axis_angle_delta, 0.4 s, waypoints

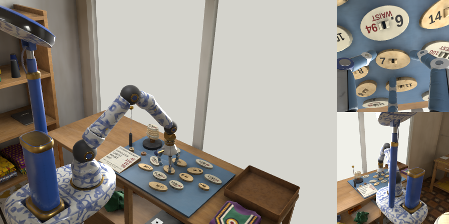R 511 -150 900, 1 0 -100, 69 73 0, 75, tips 0 -46 147, 39 23 146, -40 23 147. Base. Camera -684 -1087 1960, 70 57 -43, 64 -77 4

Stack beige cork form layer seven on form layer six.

position: 0.1 0.0 -2.2; rotation: 0.22 -0.71 -0.67 0.3; gripper: 7.6; index: 0.0 0.0 0.0; middle: 0.0 0.0 0.0
base: 0.0 0.0 0.0
